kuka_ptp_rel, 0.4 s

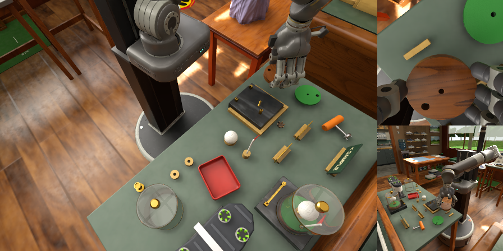R joints -93 54 -91 124 34 84 -8, 442 172 936, 1 -1 -100, 73 -68 1, 84, tips 0 -53 176, 30 46 178, 0 54 178, -30 45 178. Torso joints 701. Base. Camera 582 -382 1501, -37 31 -88, 74 66 -8

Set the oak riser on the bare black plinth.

PTP_REL {A1 1.90, A2 -9.85, A3 2.15, A4 0.68, A5 -5.16, A6 -7.58, A7 -22.63}
GRIP(69.0)
